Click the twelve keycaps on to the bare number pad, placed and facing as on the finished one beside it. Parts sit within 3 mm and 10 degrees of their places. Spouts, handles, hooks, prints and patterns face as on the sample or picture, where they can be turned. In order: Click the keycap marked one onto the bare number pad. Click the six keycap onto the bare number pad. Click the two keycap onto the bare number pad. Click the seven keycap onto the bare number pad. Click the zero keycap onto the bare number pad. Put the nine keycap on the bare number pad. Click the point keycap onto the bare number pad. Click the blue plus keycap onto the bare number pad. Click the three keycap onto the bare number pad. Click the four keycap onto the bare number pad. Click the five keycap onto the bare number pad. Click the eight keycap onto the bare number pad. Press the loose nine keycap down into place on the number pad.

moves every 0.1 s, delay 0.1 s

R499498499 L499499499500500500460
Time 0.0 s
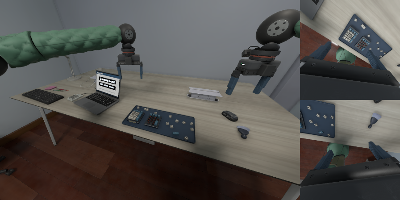C532 R593549343500600500600500506110e673487245 L470551395500600500600500506110e362513331

R504497499 L500499501501500500460
R512495499 L500500505502500500460
R524491500 L501508511504500500460
R535487501 L502521516507500500460
R542486502 L503536521509500500464
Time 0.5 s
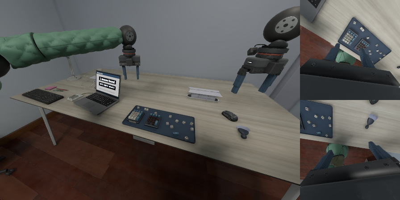C532 R601546343500600500600500506110e676491242 L470554398500600504600500506051e362513332

R545485502 L502546523509500500500e503521510
R542485501 L502553524509500500500e504523511
R535487500 L502555523509500501500e504525511
R522491500 L503555522509501501500e506527512
R510495499 L502555521509501500500e507528512
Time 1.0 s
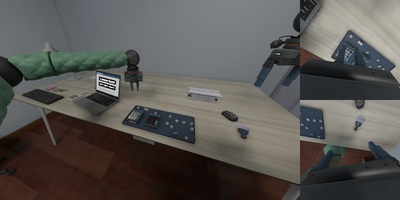C532 R622540345499600500600501506110e682505235 L472583412499598521600500506026e363526337

R502497499 L501553517507500500500e506528511
R500498499 L501551511505500500500e506527510
L501542506503500500500e505523508
L501530501502500500500e504518506
L500515499
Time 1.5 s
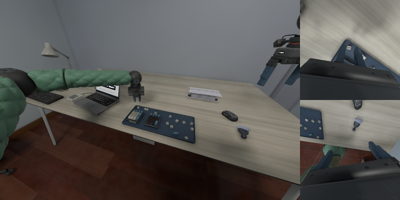C532 R623540345500600500600500506110e682505234 L473606418498596529600500506026e364536340

hold
hold
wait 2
R499498498
R498497497 L499497499
hold
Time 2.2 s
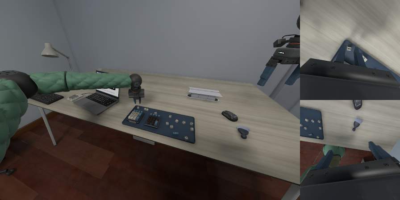C532 R623540345500600500600500506110e682505235 L473609418498596529600500506026e364539341

hold
hold
L499503499
L499508499
L500513500
L500514500
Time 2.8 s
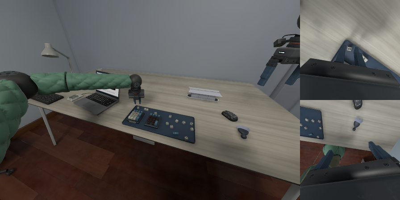C532 R623539344500600500600500506110e682505234 L473611418498596529600500506026e364540341

L500514499
L499511499
L499508499
L499504499500500500474e504504503
L499502499e505500503
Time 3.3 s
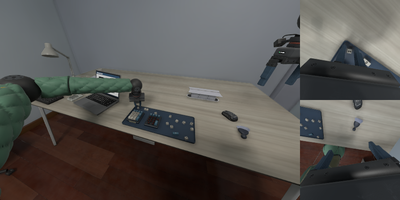C532 R623539344500600500600500506110e682505234 L473618418498596529600500506026e365543342

hold
hold
R499498499 L500498499500501499500
L500494498500503499500
L502488495500506500500
